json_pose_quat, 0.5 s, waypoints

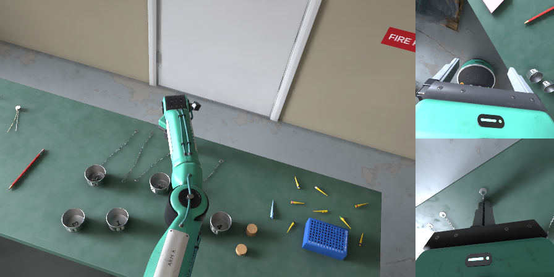R 716 -666 12, 2 -5 -100, -89 -45 1, 2. L 664 8 192, 0 0 -100, 2 -100 0, 110. Camera -33 -263 1138, 51 -36 -78, -47 -88 10
{"right": {"position": [0.716, -0.666, 0.012], "rotation": [0.016, 0.850, -0.526, 0.019], "gripper": 0.002}, "left": {"position": [0.664, 0.008, 0.192], "rotation": [0.002, 1.000, 0.010, 0.001], "gripper": 0.110}}

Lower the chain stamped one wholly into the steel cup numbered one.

{"right": {"position": [0.662, -0.528, 0.145], "rotation": [-0.009, 0.851, -0.525, 0.021], "gripper": 0.000}, "left": {"position": [0.664, 0.007, 0.192]}}
